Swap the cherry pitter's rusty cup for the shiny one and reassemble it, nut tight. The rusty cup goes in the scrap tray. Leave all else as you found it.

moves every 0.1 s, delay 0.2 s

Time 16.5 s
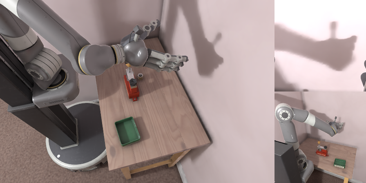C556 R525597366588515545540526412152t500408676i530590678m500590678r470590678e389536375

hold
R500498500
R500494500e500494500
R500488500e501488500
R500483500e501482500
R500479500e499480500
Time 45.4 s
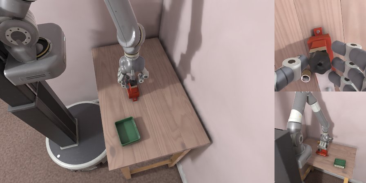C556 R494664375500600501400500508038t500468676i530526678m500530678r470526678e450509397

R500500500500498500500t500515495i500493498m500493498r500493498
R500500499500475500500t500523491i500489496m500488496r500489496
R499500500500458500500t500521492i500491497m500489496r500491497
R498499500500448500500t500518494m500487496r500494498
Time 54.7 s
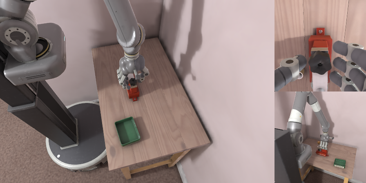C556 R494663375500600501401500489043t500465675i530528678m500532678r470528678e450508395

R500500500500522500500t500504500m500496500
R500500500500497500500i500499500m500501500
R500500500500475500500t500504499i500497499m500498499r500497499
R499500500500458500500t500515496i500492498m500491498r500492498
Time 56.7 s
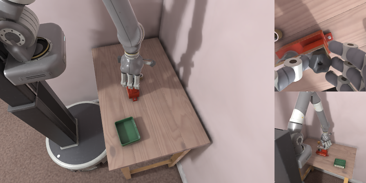C556 R494663375500600500479500402036t500469676i530522678m500528679r470521678e449506382

R500501500500550500500t500496500i500505500m500505500r500505500
R500501500500553500500t500494500i500510501r500511501
R500501500500554500500t500497500
R500500500500554500500t500506500i500499501m500493499r500499501
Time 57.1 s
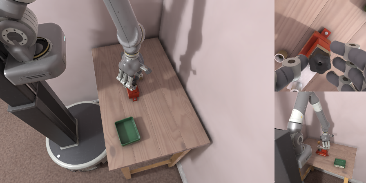C556 R494663375500600500426500433044t500466676i530525677m500533679r470524677e450506388

R500500500499552500500t500506499m500493499
R500501500499549500500t500506499i500495500m500493499r500495500e500506520
R500501500500538500500t500502500i500499500m500499500r500499500
R500500499500522500500t500510497i500496498m500495498r500496498
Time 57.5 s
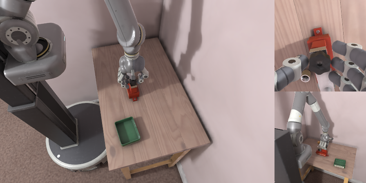C556 R494663375500600500400500508038t500468676i530527678m500529678r470526678e450509398

R500500499500497500500t500518494i500492497m500491497r500492497
R500500500500475500500t500522492i500490497m500488497r500490497
R499499500500459500500t500519493i500493498m500488497
R498498501500449500500t500518494i500495499m500486496r500495499
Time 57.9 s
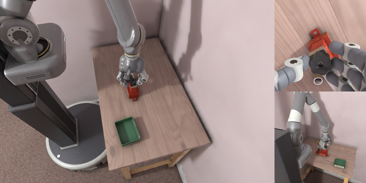C556 R494664375500600500405500530034t500471675i530523677m500528678r470522677e450510401

R497498500500444500500t500513496i500499500m500487497r500499500
R497498500500444500500t500509498i500502501m500489497r500502501
R497499499500444500500t500507499i500504502m500490498r500504502
R498498499500445500500t500505499i500504502m500491498r500504502
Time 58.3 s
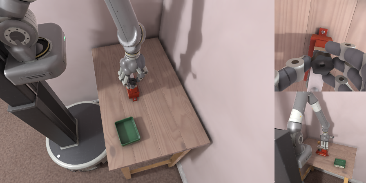C556 R494663375500600500412500452033t500474675i530516675m500530679r470515675e450507393

R498498499500453500500t500504499i500504501m500493498r500504501
R499498499500464500500t500502500i500504501m500494499r500504501e499498483
R499499499500479500500t500502500m500495499
Rt500502500
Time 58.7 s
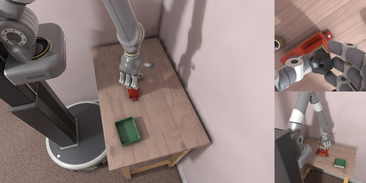C556 R494663375500600500468500405034t500472676i530521677m500529679r470520677e449506385

Ri500502500
Rm500496499r500501500
R500498500t500502499
R500492500r500501500
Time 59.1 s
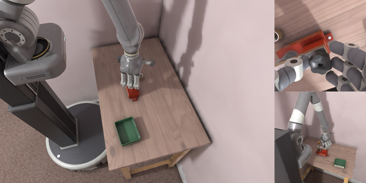C556 R494663375500600500479500402035t500470676i530523677m500529679r470522678e449505382

R501485500t500504499m500495499
R508484500t500506498i500499500m500494498r500499500
R518488501t500508498i500497500m500493498r500498499
R531505502
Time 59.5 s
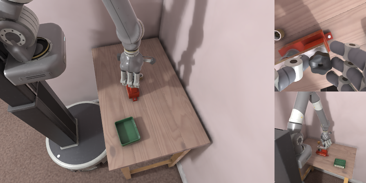C556 R494658375501600500479500402035t500470676i530524677m500529679r470523678e446503383

R541522503m500492498r500498499
R541534503t500506498m500493498r500499500
R536540502500500500500t500504499
R526545501t500503499i500501500m500494499r500501501
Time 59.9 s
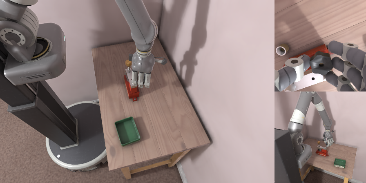C556 R508663376500600500480500402034t500472676i530521677m500529679r470521677e453509384

R517548501
R509545501t500502499i500502500
R503537500r500501500
R499526500
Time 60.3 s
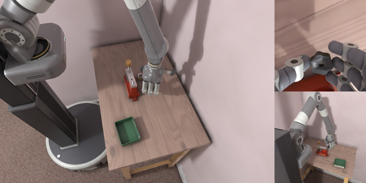C556 R519683377499600500480500402035t500472676i530522677m500530679r470522678e470525385

R499516500t500504499m500493498
R499508500t500506499i500498500m500492498r500499500
Rt500507498r500498499
Rt500508498i500497499r500497499
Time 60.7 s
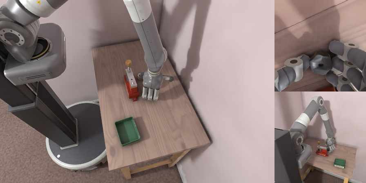C556 R519693377500600500479500402034t500471676i530523677m500529678r470522678e477534384

hold
Rt500505499i500499500m500495499r500499500
R500501500t500501500i500501501m500498500r500501501
Rt500499500i500502501m500501500r500502500
R500501499t500497500i500503500m500502500r500503500
Rt500496500i500504500m500503500r500505500
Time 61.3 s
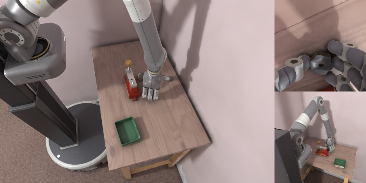C556 R519693377500600500479500402035t500471676i530521677m500529678r470521677e477535385

Rt500495500i500505500m500505500r500506500
Rt500490500i500512501m500509500r500512501
Rt500490500m500510500
Rt500490500m500509500
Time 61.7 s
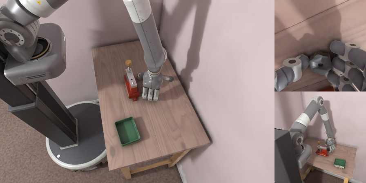C556 R519693377500600500479500402041t500468676i530526678m500532678r470526677e477535384

Rt500495500i500505500m500507500r500504500
R499499499t500501500i500504500m500504500r500503500
R499494499t500503500i500504500m500501500r500503500
R500487500i500502500m500496500
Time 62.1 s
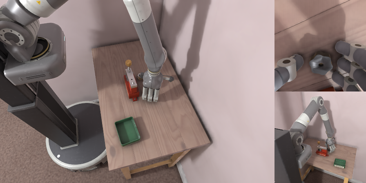C556 R519693377500600500479500402059t500458676i530534678m500541678r470534678e477535384

R500478500500501500500t500502500i500499500m500494500r500500501
R500470500500503500500i500499500e485479499
R500460500500506500500t500501500r500499500
R499451500500509500500
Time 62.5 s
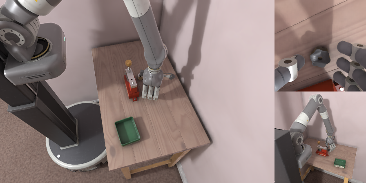C556 R519686377500600500478500402054t500461676i530536678m500538678r470536678e474530385

R500447501500510501500
R500447501500510501500
R501447500500510501500
R499447500500511501500
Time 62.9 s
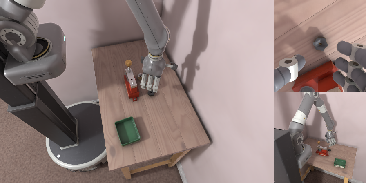C556 R519667377501600500467500406052t500461676i530536678m500536678r470535678e462517387

R494450502500513501500
R488455505500515501500
R482466508500517501500
R476478510500518501500
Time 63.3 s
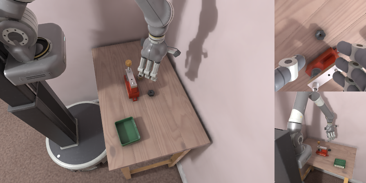C556 R517642377500600500449501414052t500461676i530536678m500536678r470535678e448506389

R472489512500519500500
R469495513500519500500
R468501512500518501500
R470508512500518501500
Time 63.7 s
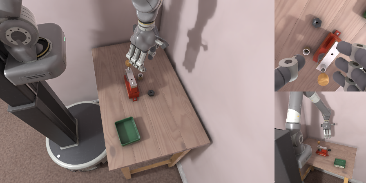C556 R506633382501600501427501432052t500461676i530536678m500536678r470535678e434498390

R473517511500518501500
R477527510500518501500
R484539507500516501500e520510512
R492548504500513500500e534517513
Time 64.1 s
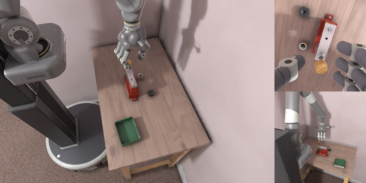C556 R495637387500600501413501452052t500461676i530536678m500536678r470535678e427495391

R498550501500510500500e539522512
R499546500500508500500e538523508
R500534500500505500500
R500523499t500504500i500496500m500496500r500496500
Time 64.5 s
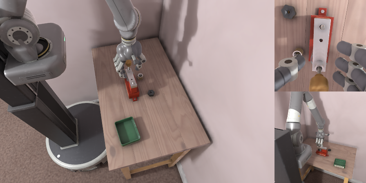C556 R490659389499600500404499472051t500461676i530536678m500536678r470535678e440502397

R500516500t500512500i500488500m500488500r500488500
R500512500t500512500r500488500
R500507500t500508500i500494500m500494500r500494500
R500503500t500507498i500497499m500497499r500497499
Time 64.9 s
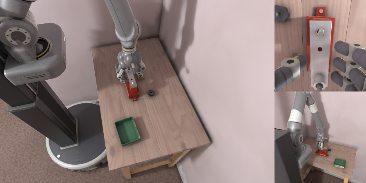C556 R490669389499600500403499475039t500467676i530529678m500530678r470529678e450509398

Rt500517494i500491498m500492498r500491497
Rt500527488i500485495m500486495r500485495
Rt500528488i500485495m500485495r500484495
Ri500484495m500485495r500483495
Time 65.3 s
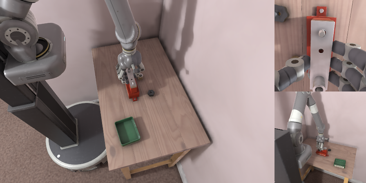C556 R490670389500600500403500475029t500473675i530525678m500525677r470525678e452510398

R500498500
R500492500
R500484500
R499475500
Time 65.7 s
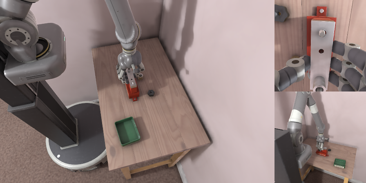C556 R490670389499600500403499475026t500474675i530524677m500524677r470524678e452510398

R499470502501499500500
R499480513504496502500
R498496524508492505500
R497510531510488507500
